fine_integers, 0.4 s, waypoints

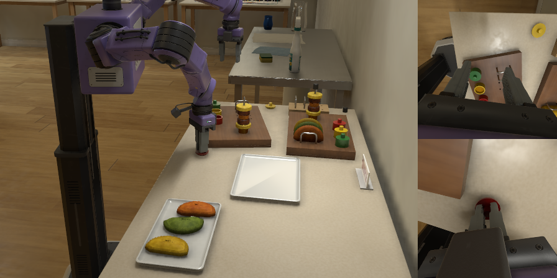R 345 -176 23, 0 0 -100, 46 -89 0, 13. L 461 278 217, 0 0 -100, 94 -35 0, 56. Base. Camera 339 -1600 649, 2 92 -39, 100 -2 1
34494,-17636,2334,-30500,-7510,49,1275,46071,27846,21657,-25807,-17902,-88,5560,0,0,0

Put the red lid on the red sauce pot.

34865,-16385,5262,-30504,-7508,51,942,50453,28242,18526,-25780,-17906,-110,5560,18,0,-5
